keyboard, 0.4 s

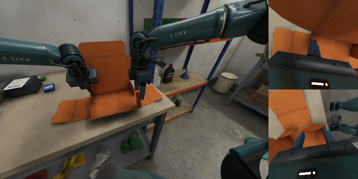R 22 266 338, 0 100 0, 28 0 -96, 60. L -225 282 386, -13 90 42, 96 0 29, 0. Base. Camera 1214, 0 59 80, 100 0 0

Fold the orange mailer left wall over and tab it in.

R> a8 f11 w22
